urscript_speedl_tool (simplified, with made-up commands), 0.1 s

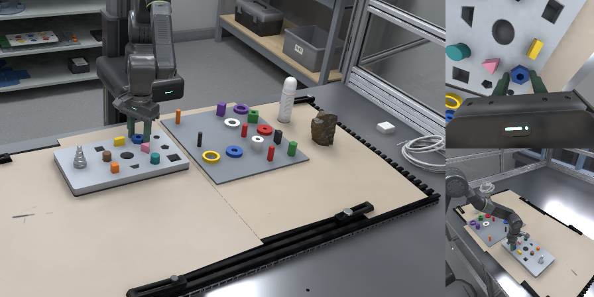R -162 857 1361, 0 100 0, -87 0 50, 45. Base. Camera 1732, 6 54 84, 99 -10 0

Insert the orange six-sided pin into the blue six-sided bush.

speedl(in_tool([-0.001, -0.001, -0.035, 0.00, 0.00, 0.00]), a=5)
rq_move(139)
set_base([0.000, 0.000, 0.00])
